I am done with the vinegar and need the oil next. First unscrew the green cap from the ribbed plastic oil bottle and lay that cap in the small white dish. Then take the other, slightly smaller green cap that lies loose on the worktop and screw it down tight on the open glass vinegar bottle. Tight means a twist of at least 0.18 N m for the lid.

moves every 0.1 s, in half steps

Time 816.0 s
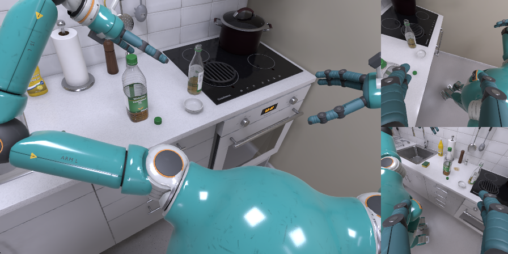C546 R586589368427556540539487591126t500425646i512574647m488574647e680611350 L482580391566568531560476424126t500575645i512426647m488426647e420596331

hold
L491508514482484492500
L478518532455456479500
L467528545437438468500
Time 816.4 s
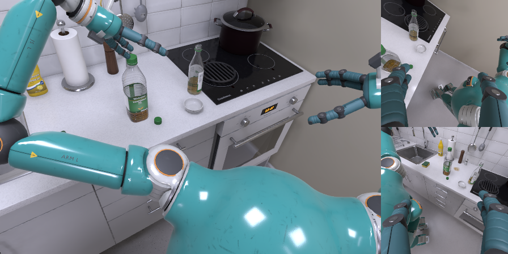C546 R586589368427556540539487591126t500425646i512574647m488574647e680611350 L479582396567568530570455445126t500575645i512426647m488426647e421595329

L465532546432434466500
L466536543430434467500
L468536542429432465500
L469538539431434464500
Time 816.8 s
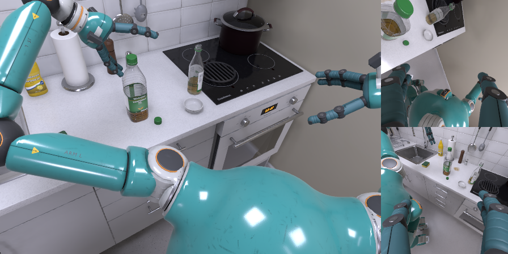C546 R586589368427556540539487591126t500425646i512574647m488574647e680611350 L471590405571564530563424513126t500575645i512426647m488426647e422592325

L468540538431434464500
L468540533429436465500
L470540532428436463500
L473542530429438461500
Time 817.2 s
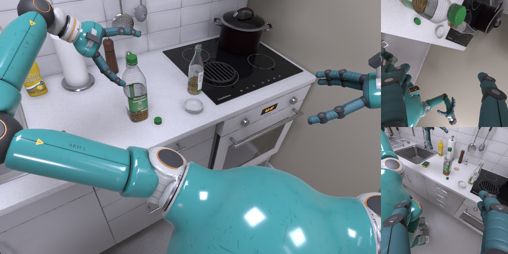C546 R586589368427556540539487591126t500425646i512574647m488574647e680611350 L466597412574560531527431567126t500575645i512426647m488426647e425587324

L474542528428438459500
L475542525428440459500
L476542522428442459500
L477542521427442457500e506490506
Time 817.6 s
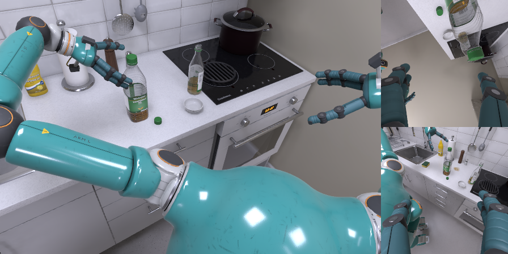C546 R586589368427556540539487591126t500425646i512574647m488574647e680611350 L459607418578552535468484593126t500575645i512426647m488426647e427583324

L479540520426442455500
L483540518428446454500
L482540517426446451500
L485538515428448450500
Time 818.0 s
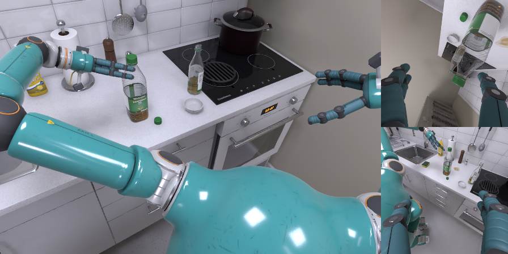C546 R586589368427556540539487591126t500425646i512574647m488574647e680611350 L455615422580543542441547565126t500575645i512426647m488426647e428581326

L487536514430450449500
L489536513428452445500
L490536512429452443500
L492534511430454440500
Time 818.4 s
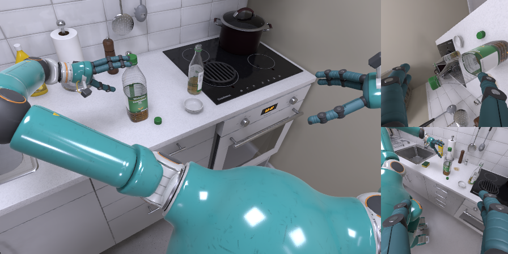C546 R586589368427556540539487591126t500425646i512574647m488574647e680611350 L453622425580534549454587516126t500575645i512426647m488426647e429579329

L494530510431458439500
L498530508432460436500
L499528507433462434500
L501526506434464431500e498504505
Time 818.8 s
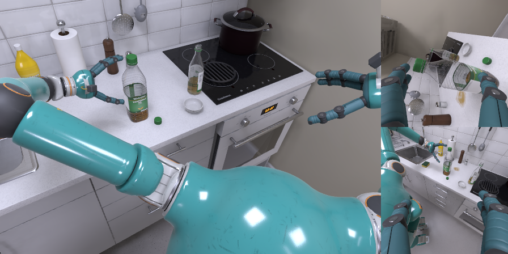C546 R586589368427556540539487591126t500425646i512574647m488574647e680611350 L452628427577520560510589456126t500575645i512426647m488426647e430579332

L503524505435464428500e497504504
L506520503437466425500
L508518502439470424500
L513516502442472420500
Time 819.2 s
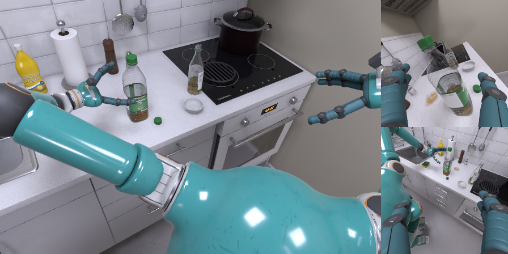C546 R586589368427556540539487591126t500425646i512574647m488574647e680611350 L453633429570507571563541434126t500575645i512426647m488426647e429579333

L514514501445472418500
L510510502461480439500
L504504500483492473500
hold
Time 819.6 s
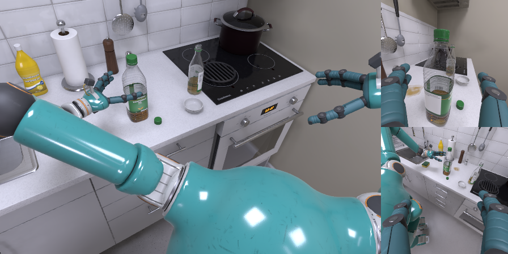C546 R586589368427556540539487591126t500425646i512574647m488574647e680611350 L455634429563500578578500437126t500575645i512426647m488426647e429580334

L500500500500500500500
Lt500499500i500501500m500501500
L508512514t500491500i500509500m500509500
L516534534t500488500i500512500m500512500
L528550553t500489500i500511500m500511500
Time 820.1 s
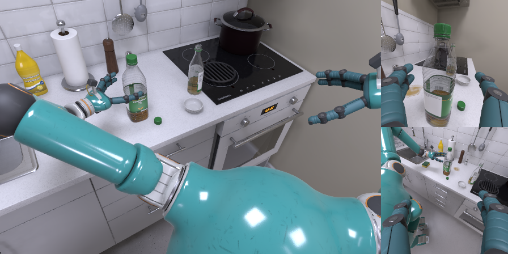C546 R586589368427556540539487591126t500425646i512574647m488574647e680611350 L457637432563500578578500437116t500567646i512434647m488434647e427583337

L538552563i500499500m500499500
L543542559501502502500t500493502i500506501m500506501
L536528546t500502500i500504500m500504500
L530518536t500500499i500503499m500503499
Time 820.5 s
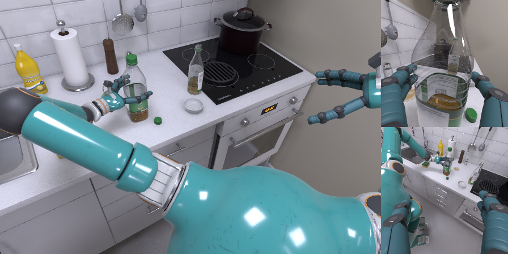C546 R586589368427556540539487591126t500425646i512574647m488574647e680611350 L464646445564500577577501436102t500560647i512441647m488441647e423594347

L528510531t500499498i500501499m500501499
L518504520t500490501i500507501m500507501
L507500510t500476501i500519501m500519501
L501500502t500498500i500503500m500503500
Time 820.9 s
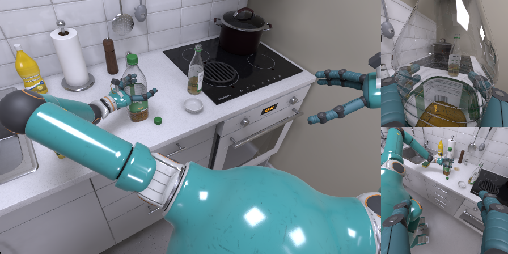C546 R586589368427556540539487591126t500425646i512574647m488574647e680611350 L468648449564500577577501436086t500551647i512448648m488448648e422597350

Lt500508499i500493499m500493499
Lt500516498i500487498m500487498
Lt500503499i500496499m500501499
Lt500492500i500499500m500504500
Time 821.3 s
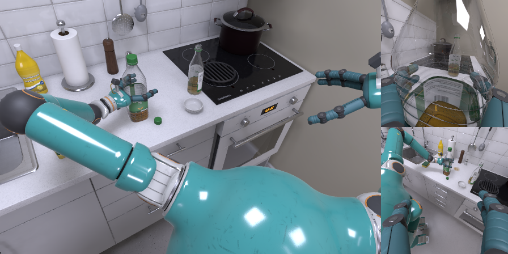C546 R586589368427556540539487591126t500425646i512574647m488574647e680611350 L468648449564500577577501436100t500559646i512442646m488443646e422597350

L501500502t500490500m500506500
Lt500494500m500506500
Lt500499500
Lt500501500m500499500
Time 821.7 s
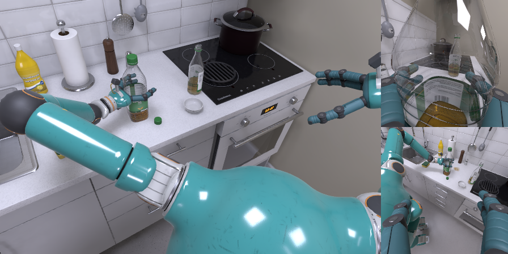C546 R586589368427556540539487591126t500425646i512574647m488574647e680611350 L468648450564500577577501436087t500550646i512442647m488451646e422597350

hold
Lt500499500
Lt500498500
hold
Lt500498500
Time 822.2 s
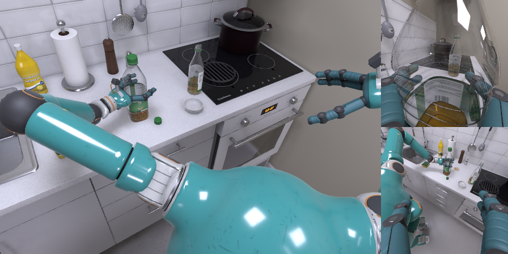C546 R586589368427556540539487591126t500425646i512574647m488574647e680611350 L468648450564500577577501436087t500549646i512442647m488448646e422597350

hold
L503500501
Lt500504500m500501500
Lt500498500i500505500m500506500
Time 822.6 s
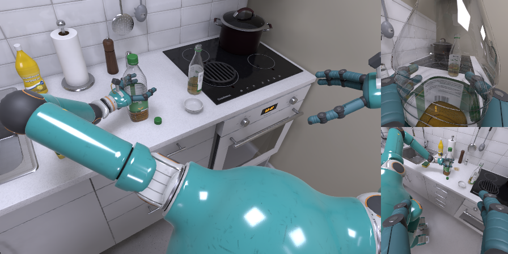C546 R586589368427556540539487591126t500425646i512574647m488574647e680611350 L468648450564500577577501436088t500550646i512442647m488448646e422597351

L501500502
hold
Lt500497500i500503501m500504501
Lt500497500i500503501
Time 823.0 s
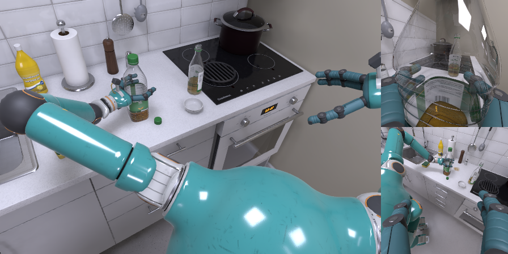C546 R586589368427556540539487591126t500425646i512574647m488574647e680611350 L469648450564500577577501436078t500546646i512447647m488454647e422597351

Lt500497500i500503500m500503500
Lt500497500i500503500
Lm500503500
Lt500497500i500503500m500503500
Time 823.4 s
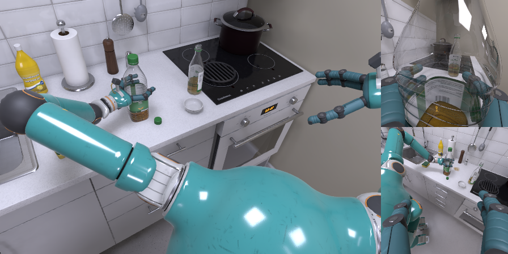C546 R586589368427556540539487591126t500425646i512574647m488574647e680611350 L469648450564500577577501436073t500543646i512450647m488457647e422597351

Lt500495500i500505500m500505500
hold
Lt500495500i500505500m500505500
R496500505t500504500i500496500m500496500 L503498501t500493499i500505499m500506499
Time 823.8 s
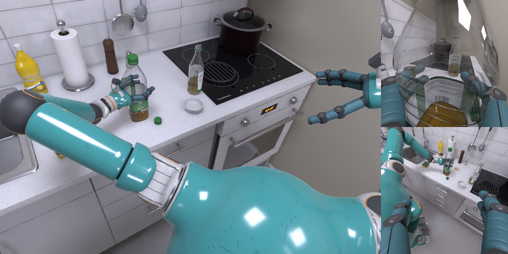C546 R586589368427556540539487591126t500425646i512573647m488573647e680611350 L469648450564500577577501436064t500539646i512455647m488461647e422597351

R473504526491506500500t500512500i500488500m500488500 L510490502t500492499i500506500m500507500
R447510549481514499500 L522482502t500491499i500506500m500507500
R428512565475518500500t500510499i500490499m500490499 L529476503501500502500t500491499i500506500m500507500
R419512573472520499500t500507499i500490499m500490499e433458570 L533474503503502505500
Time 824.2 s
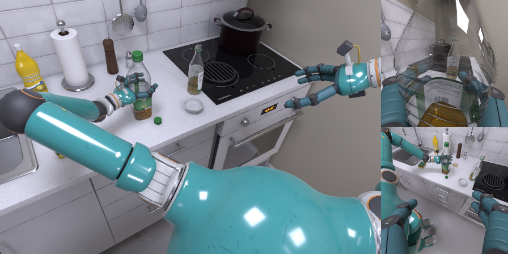C546 R574591379432562538548499588103t500439646i512559647m488559647e674604357 L473644450564500577577502436054t500535645i512461647m488467646e422596350

R416512576470524500500t500506500i500489500m500489500e420462575 L535476502506502511500t500491498i500504499m500505499
R413512576471526502500t500506500i500488500m500488500e417464565 L535482502508502514500
R410512577471528502500t500506500i500487500m500487500 L537488501509504518500t500490498i500503500m500504499
R409510576471530502500t500508500i500488500m500488500 L537490501510506519500
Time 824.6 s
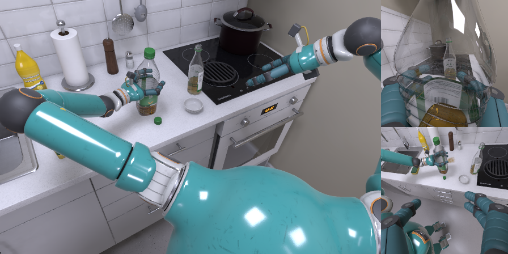C546 R555594395439571536564517575081t500446645i512545646m488545646e655596371 L481641451565502576575514435049t500532644i512464646m488470645e423595350

R411514575472532503500t500508500i500488500m500488500 L538496498511506521500t500490498i500503500m500505500
R410512573472534503500t500509500i500495500m500495500 L538496498515506524500
R407510572473536505500t500509500i500495500m500495500 L539500497518508525500t500489498i500504500m500505500
R407510572472538506500t500509500 L539502497519510526500
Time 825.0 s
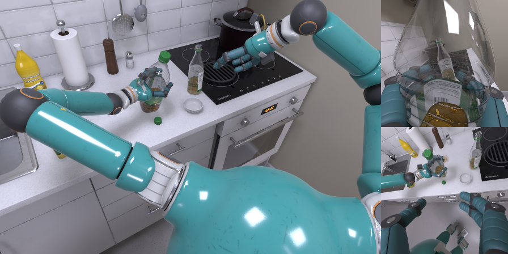C546 R535597410447577535580531552062t500457646i512536647m488536647e634590379 L489641451568505573568534434046t500531644i512466646m488471645e422597351

R407514572471542509500t500501500i500498500m500498500 L539504497519508526500t500488497i500504499m500505499
R409514571472546511500t500507499i500492499m500492499 L538502498519508526500
R417514565473548512500t500503500i500499500m500499500 L537500496515508524500t500487497i500504500m500506499
R429514554474546511500t500507499i500496499m500496499 L532498496513508520500t500486496m500506499
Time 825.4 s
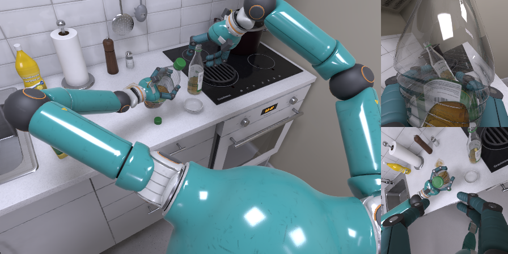C546 R519600422453581535588542520052t500462645i512532646m488532646e610587381 L496641451570508570558551436043t500530644i512468645m488473645e422599354

R458510532484530508500t500502500i500503500m500503500 L520498499509504513500
R486504512 Lt500485496i500504499m500506499
Ri500503501m500503501
L501498497
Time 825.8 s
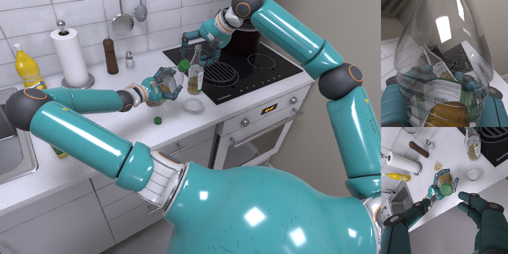C546 R514601426455582535589546505053t500464645i512535646m488535646e602586380 L499641450571509570554557437040t500529644i512470645m488473644e422600355

R498504501t500503500i500497500m500497500
R490520512497504504500t500506499i500495499m500495499
R485538524496508505500t500503500i500497500m500497500
R482544530496508505500t500507499i500494499m500494499
